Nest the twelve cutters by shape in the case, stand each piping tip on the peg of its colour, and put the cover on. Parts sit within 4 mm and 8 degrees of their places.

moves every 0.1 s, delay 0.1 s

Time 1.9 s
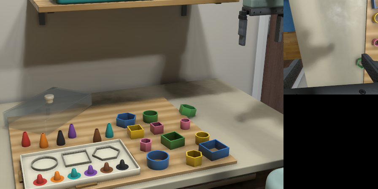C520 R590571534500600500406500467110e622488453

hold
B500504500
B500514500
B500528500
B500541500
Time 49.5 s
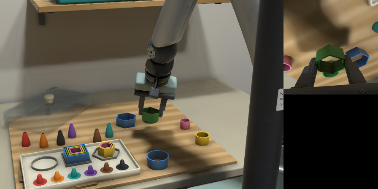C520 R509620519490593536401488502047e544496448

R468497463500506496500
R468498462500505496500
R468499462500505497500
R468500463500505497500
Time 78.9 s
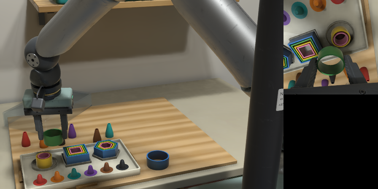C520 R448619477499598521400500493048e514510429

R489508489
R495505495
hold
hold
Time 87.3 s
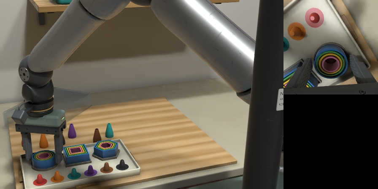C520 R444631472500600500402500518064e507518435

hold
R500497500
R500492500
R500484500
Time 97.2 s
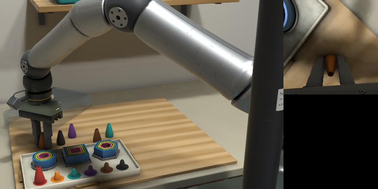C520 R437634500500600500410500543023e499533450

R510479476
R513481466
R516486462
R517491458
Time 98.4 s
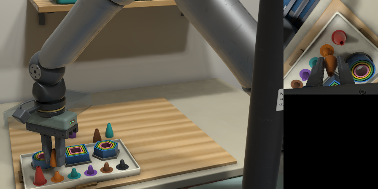C520 R454625457499600501410499543023e515508424

R500501498
hold
hold
R500506500499500500500
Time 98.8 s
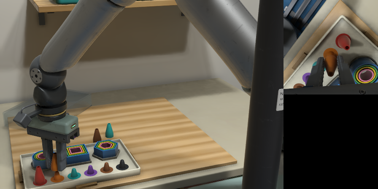C520 R454626455500600500410500543023e515508423

R500512500
R500514501
R501513500
R500509500
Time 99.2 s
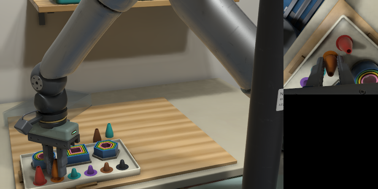C520 R455631455500600499410500543023e513510424

R500505500500500499510
R500503500500500499507
R500501500500500500500
hold
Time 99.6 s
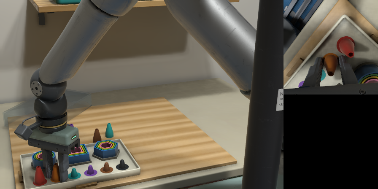C520 R455633455501600499410501543030e511512425

hold
R500497500
R500492500
R500483500
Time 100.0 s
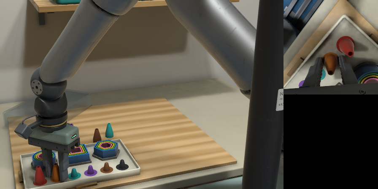C520 R455632455500600499410500543030e512511425

R500476502500500500503
R500474514501498500500
R500477527503496499500
R500485539504495498500
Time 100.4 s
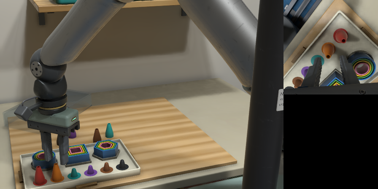C520 R455622460500600501409500541033e516508425

R499493544504495498500
R499497547504495498500
R500497548505494498503e491510514
R499498548505494499500e490511514
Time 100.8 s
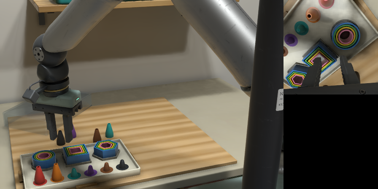C520 R454619479503600507406500534033e515510431

R499500547505494499500
R500501548505494499500
R499502546505494499500
R499504541504495499500
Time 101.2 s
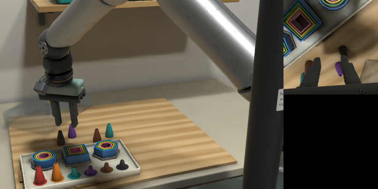C520 R454619501504599515403500525036e511515439

R500506535504496500500
R500507525503497500500
R499506515502498500500
R499504507
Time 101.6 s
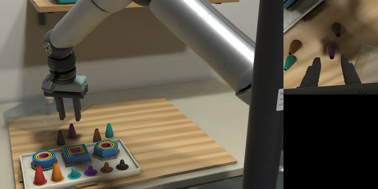C520 R454621514504598519402500519036e508520446

hold
hold
R500511500
R500522500
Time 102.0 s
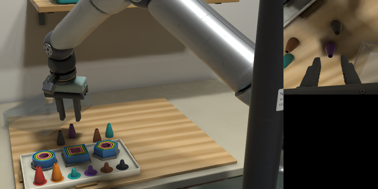C520 R454622515503598520402500519036e507521447

R500527500
R500526500
R500518500
R500508500
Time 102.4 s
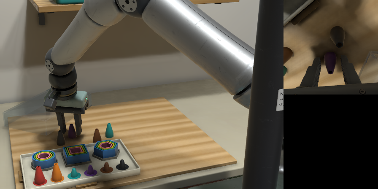C520 R454634515504598520402500519036e504526449

hold
hold
R500500500500500500483
hold
hold
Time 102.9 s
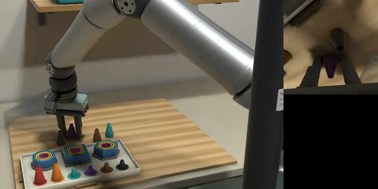C520 R454635515504598520402500519031e503527449

hold
R500499500
R500493500
R501485499
R504478491
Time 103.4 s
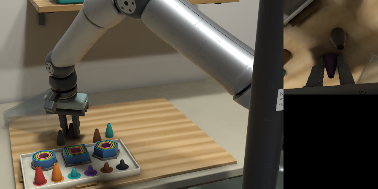C520 R454633515504598520402500519023e504526449

R508474480
R511476468
R514481461
R516486457
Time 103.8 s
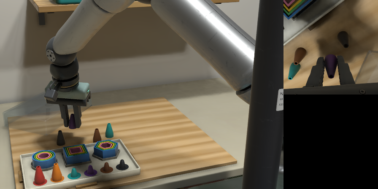C520 R457623507503598520402499519023e510517442

R516490455
R516495454
R517498455
R517502455
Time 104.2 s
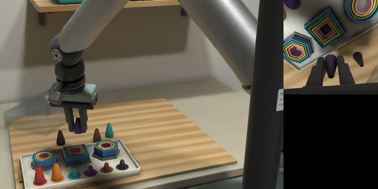C520 R464619487503598520402499519023e518507430

R516506456
R514511462
R511513469
R508513479
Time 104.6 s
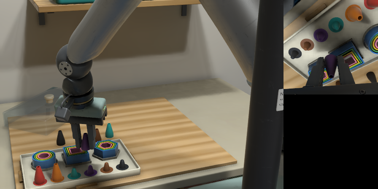C520 R471621468503598521402499519023e525502420

R504511488
R502507495
hold
hold
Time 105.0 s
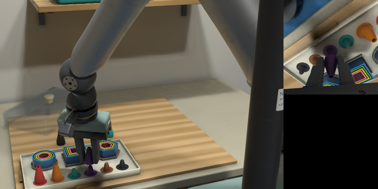C520 R473626462504598520402500519023e524502418

hold
R500506501
R500512501499500500500
R500514501
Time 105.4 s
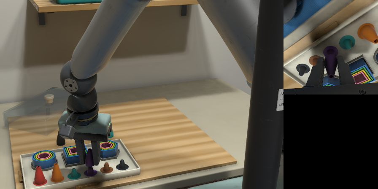C520 R474628462504598520402500519023e523503418

R500513500
R500510500
R499505500500500500510
R500502500500500500507
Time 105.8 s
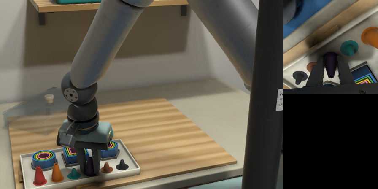C520 R474633462504598519402500519023e520505419

hold
R500500500
hold
R500496500
R500492500
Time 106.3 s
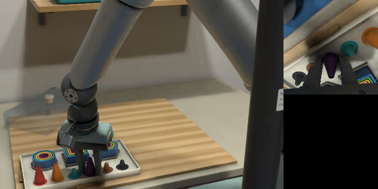C520 R474633462504598519402500519030e519505419

R500482500
R498473502500500500503
R493471511498500500500
R486474523496500500500
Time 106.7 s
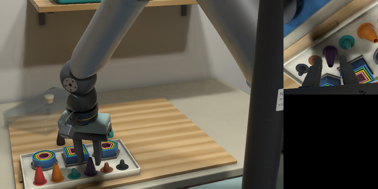C520 R473625463504598519402500519033e524502419

R480482533495500501500
R477491538495500501500e484512522
R475498541495500501500
R475502541495500501503
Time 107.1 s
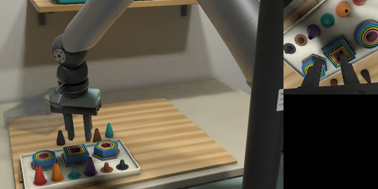C520 R465617476503599512402500519033e522504427

R475504541495500502500
R475506540495500502500
R479508535496500501500
R482509529496500501500
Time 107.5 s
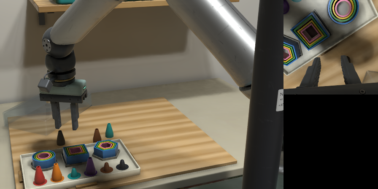C520 R454618494501600504402500519036e513514441

R487508521
R492508513499500501500
R496504505499500501500
R500501502
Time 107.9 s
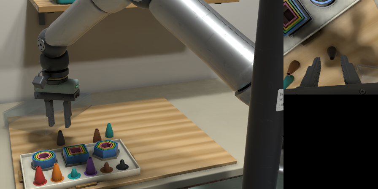C520 R448622504500600500402500519036e508522450

hold
hold
R500511500
R500523499
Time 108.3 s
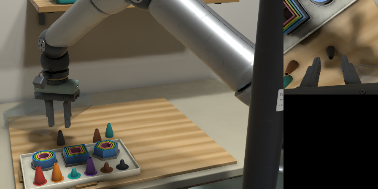C520 R448622504500600500402500519036e508522450

R500528499
R500526500
R500518500
R500508500
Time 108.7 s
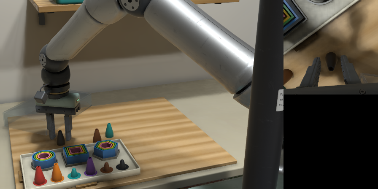C520 R448633504500600500402500519036e505527452

hold
R500501500
R500500500500500500483
hold
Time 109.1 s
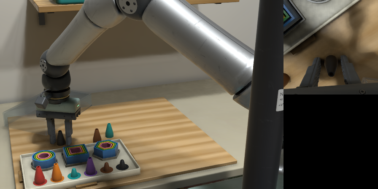C520 R448635504500600500402500519036e504528453

hold
hold
R500499500
R501494499
R504487497
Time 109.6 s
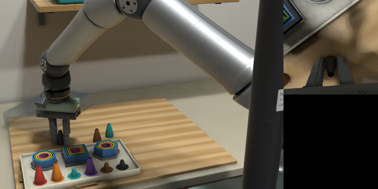C520 R448635504500600500402500519023e504528453

R512483491
R521482484
R528483477
R532485474
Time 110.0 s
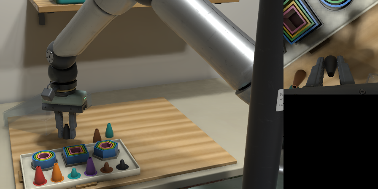C520 R455628499499600500402499519023e509520449

R534487473
R535489472
R536492472
R536494472
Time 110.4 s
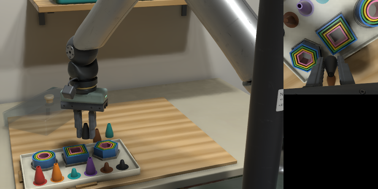C520 R470622486499600500402499519023e521507441

R536498472
R534502472
R530506476
R525509480
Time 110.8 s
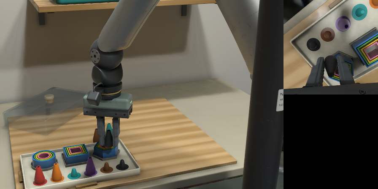C520 R486622474499600500402499519023e533498434

R517511487
R509510493
R504506497
hold
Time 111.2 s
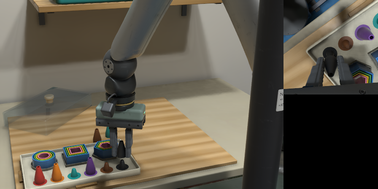C520 R492626469500600500402500519023e536496433

hold
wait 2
R499507500e492503499
R499513499
R499514499
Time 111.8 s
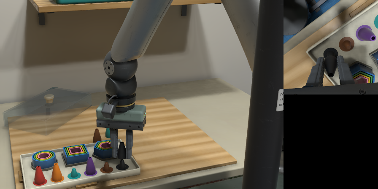C520 R492628469500600500402500519023e534497433

R500513500
R500510500
R500505500500500500510
R500502500500500500507
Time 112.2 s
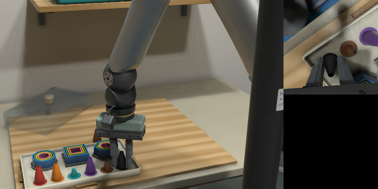C520 R492633469500600500402500519023e530500434

R500501500
hold
R500499500
R500496500
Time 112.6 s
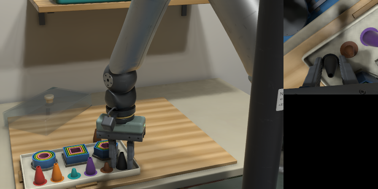C520 R492634469500600500402500519030e529500435

R500491500
R500481501500501500500
R498472504500503500500
R492467515500508500500
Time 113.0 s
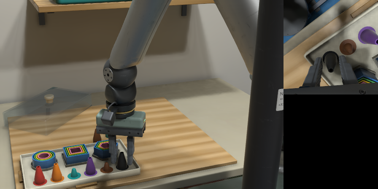C520 R492629469500600500402500519030e533498433

R486469529500513500503
R481480538500516500500
R478492544500517500504
R477503546500516500500
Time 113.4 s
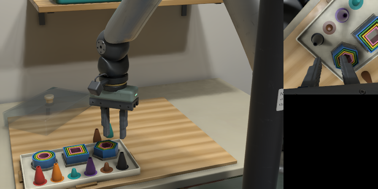C520 R487617480499600500407499536033e535497434

R477510545500515500500
R480512539500514500500
R483512533500512500500
R488509524501509500500
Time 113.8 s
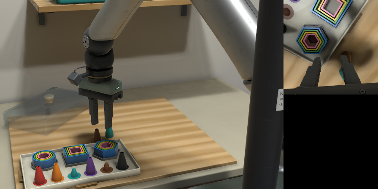C520 R477620499500600499418500557035e522507443

R492506516501506500500
R496503507
hold
hold
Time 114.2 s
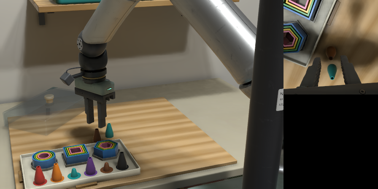C520 R473623507500600500424500565035e517512447

R500499500
R500501500
R500511500
R500522500
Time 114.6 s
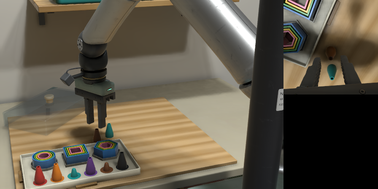C520 R473623507500600500424500565035e517512447

R500526500
R500525499
R500517499
R500508500
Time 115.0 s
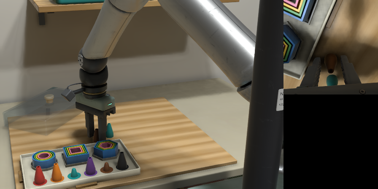C520 R473634507500600500424500565035e513516450

hold
hold
R500500500500500500483
hold
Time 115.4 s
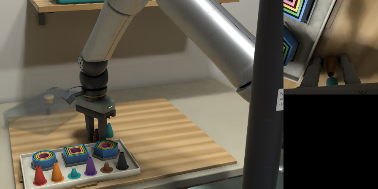C520 R473635507500600500424500565035e512517451

hold
hold
R500499500
R500493500
R500484500e504493493
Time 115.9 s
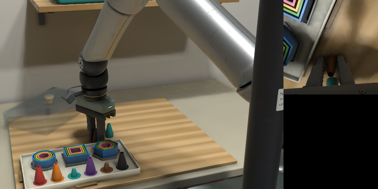C520 R473635507500600500424500565023e512517450

R501474499e508489490
R502469495e512485488
R506477479
R509489461
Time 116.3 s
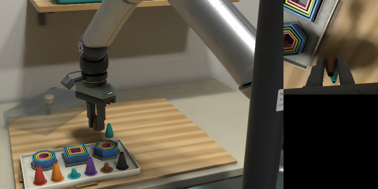C520 R474623505500600500424500565023e516512446

R510496454
R511499454
R511502454
R511504454
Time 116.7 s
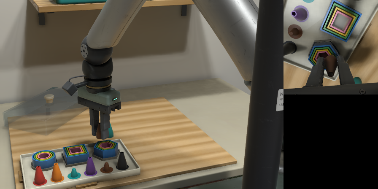C520 R478622485500600500424500565023e523504436

R510506460
R508508467
R506508477
R503507486
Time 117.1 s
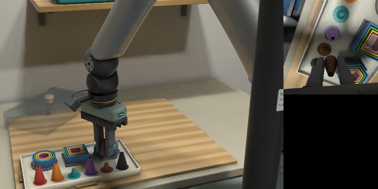C520 R482625468500600500424500565023e528500428

R501504493
hold
R500500500
hold
R500501500
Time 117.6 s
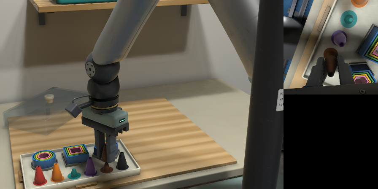C520 R483626465500600500424500565023e528500427

R500506500
R500512499499500501500
R499514500
R500513500
